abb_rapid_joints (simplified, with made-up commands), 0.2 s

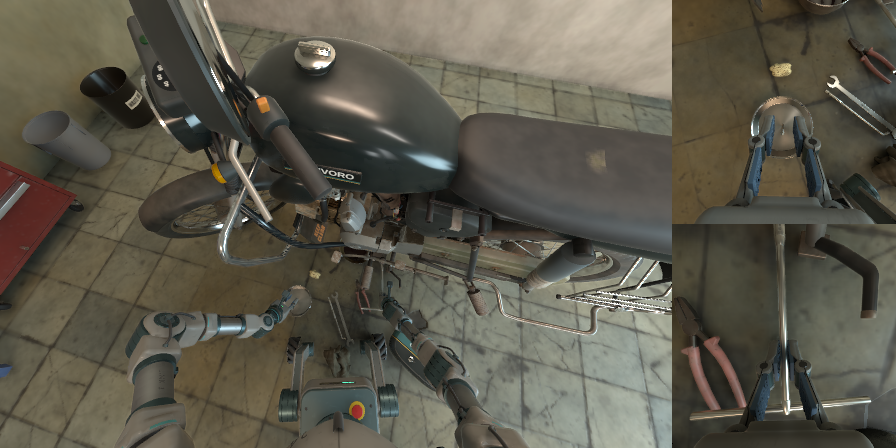R joints 44 16 -54 39 -3 -22 -116, 449 -245 26, 36 -4 -93, -10 -99 0, 8. L joints 85 38 -133 89 153 31 112, 440 192 177, 43 -33 -84, -59 -81 1, 24. Torso joints 12. Base. Camera 391 -2 1230, 36 -1 -93, -4 -100 0
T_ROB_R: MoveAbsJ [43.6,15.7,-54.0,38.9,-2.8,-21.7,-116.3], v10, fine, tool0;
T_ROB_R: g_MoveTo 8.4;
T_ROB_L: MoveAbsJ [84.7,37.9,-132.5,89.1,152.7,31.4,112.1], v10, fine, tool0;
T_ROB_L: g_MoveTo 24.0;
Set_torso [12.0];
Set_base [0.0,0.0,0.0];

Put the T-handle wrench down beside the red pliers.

T_ROB_R: MoveAbsJ [44.3,14.1,-53.8,35.3,-3.7,-19.8,-115.9], v80, fine, tool0;
T_ROB_R: g_MoveTo 0.0;
T_ROB_L: MoveAbsJ [84.7,37.9,-132.5,89.0,152.6,31.4,112.1], v10, fine, tool0;
